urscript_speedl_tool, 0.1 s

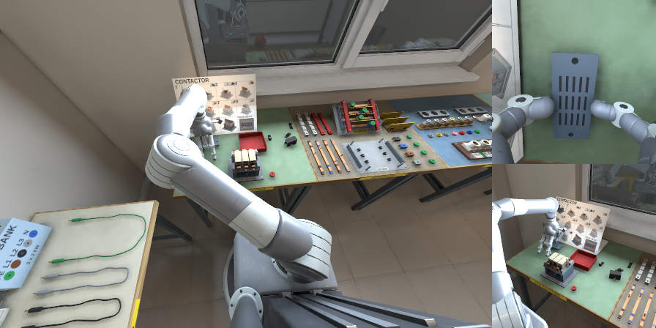R -213 679 601, 0 100 0, 20 0 -98, 43, tips 0 -36 159, 30 113 166, 0 30 160, -30 118 163. Base. Head -3 56. Camera 701, 0 83 56, 100 0 0

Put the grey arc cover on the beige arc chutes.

speedl(in_tool([0.006, 0.001, -0.208, 0.00, 0.00, 0.09]), a=5)
rq_move(208)
set_thumb([0.000, 0.000, 0.000])
set_index([0.000, 0.000, 0.000])
set_middle([0.000, -0.012, 0.002])
set_ring([0.000, 0.013, -0.009])
set_base([0.000, 0.000, 0.00])
set_head([0.00, 0.00])
